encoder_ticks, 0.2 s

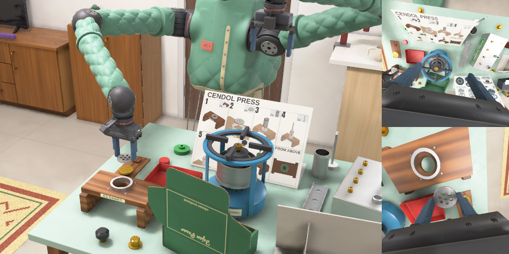R joints 103 16 -113 76 -73 74 -129, 902 28 157, -1 0 -100, 8 -100 0, 55. L joints 152 63 -127 111 120 -100 42, 617 415 516, 0 0 -100, 0 100 0, 110. Torso joints 625. Base. Camera 2047 895 992, -78 -42 -45, -48 88 1
3215,2225,762,2911,1221,2895,581,55,3775,2765,603,3308,3411,909,2522,110,625,0,0,2048

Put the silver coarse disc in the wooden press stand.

3190,2167,778,2786,1226,2919,522,45,3775,2765,603,3308,3412,910,2522,110,625,0,0,2048
